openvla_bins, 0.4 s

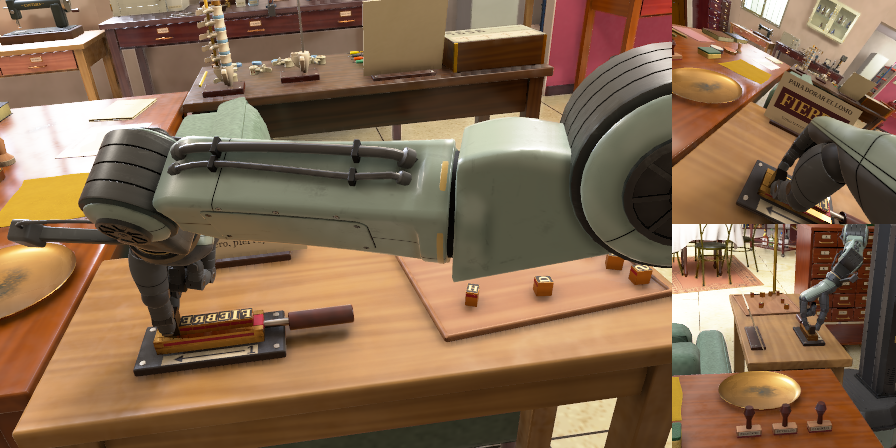R -194 101 615, -10 85 52, -4 -52 85, 5, tips 19 38 149, 21 72 150, 8 53 79, -13 50 71. Camera 1213, -7 -87 -49

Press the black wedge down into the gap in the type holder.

128 129 129 128 128 128 14 127 118 130 126 137 130 128 128 127 128 129 128
